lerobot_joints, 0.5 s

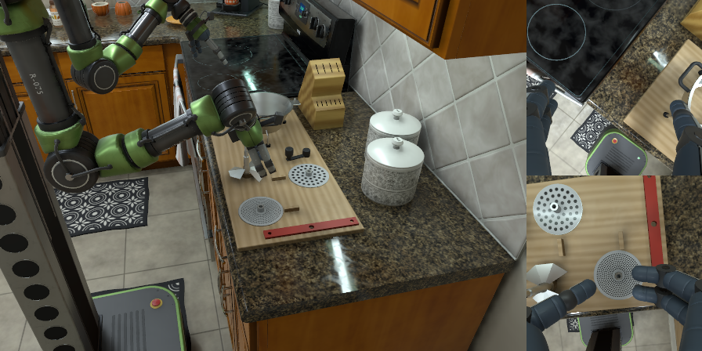R joints 6 -4 118 41 -94 90, 509 -188 1066, 36 -3 -93, -7 -100 0, 36, tips 0 -27 129, 12 26 131, -12 26 131. L joints 37 0 123 43 -99 92, 477 422 1123, 36 22 -91, 52 -85 0, 126, tips 0 75 145, 12 -74 147, -12 -74 147. Torso joints 804. Base. Camera 279 -1020 1659, 21 78 -58, 97 -26 0
{"right_j1.pos": 6.2, "right_j2.pos": -3.5, "right_j3.pos": 117.5, "right_j4.pos": 40.9, "right_j5.pos": -93.6, "right_j6.pos": 90.3, "right_grip.pos": 28, "right_thumb_x.pos": 0.0, "right_thumb_y.pos": -27.2, "right_thumb_z.pos": 129.2, "right_index_x.pos": 11.5, "right_index_y.pos": 25.8, "right_index_z.pos": 130.7, "right_middle_x.pos": -11.5, "right_middle_y.pos": 25.8, "right_middle_z.pos": 130.7, "left_j1.pos": 36.8, "left_j2.pos": 0.1, "left_j3.pos": 123.4, "left_j4.pos": 42.6, "left_j5.pos": -99.4, "left_j6.pos": 92.1, "left_grip.pos": 100, "left_thumb_x.pos": 0.0, "left_thumb_y.pos": 75.2, "left_thumb_z.pos": 145.4, "left_index_x.pos": 11.5, "left_index_y.pos": -74.1, "left_index_z.pos": 146.5, "left_middle_x.pos": -11.5, "left_middle_y.pos": -74.1, "left_middle_z.pos": 146.5, "t1.pos": 804.1, "forward.pos": 0.0, "left.pos": 0.0, "turn_left.pos": 0.0}

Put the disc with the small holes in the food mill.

{"right_j1.pos": 6.1, "right_j2.pos": -3.5, "right_j3.pos": 117.5, "right_j4.pos": 40.9, "right_j5.pos": -93.5, "right_j6.pos": 90.3, "right_grip.pos": 28, "right_thumb_x.pos": 0.0, "right_thumb_y.pos": -27.5, "right_thumb_z.pos": 129.3, "right_index_x.pos": 11.5, "right_index_y.pos": 25.8, "right_index_z.pos": 131.0, "right_middle_x.pos": -11.5, "right_middle_y.pos": 25.8, "right_middle_z.pos": 131.0, "left_j1.pos": 36.8, "left_j2.pos": 0.2, "left_j3.pos": 123.3, "left_j4.pos": 42.6, "left_j5.pos": -99.4, "left_j6.pos": 92.0, "left_grip.pos": 100, "left_thumb_x.pos": 0.0, "left_thumb_y.pos": 75.2, "left_thumb_z.pos": 145.4, "left_index_x.pos": 11.5, "left_index_y.pos": -74.1, "left_index_z.pos": 146.5, "left_middle_x.pos": -11.5, "left_middle_y.pos": -74.1, "left_middle_z.pos": 146.5, "t1.pos": 804.1, "forward.pos": 4.8, "left.pos": 17.4, "turn_left.pos": 0.6}
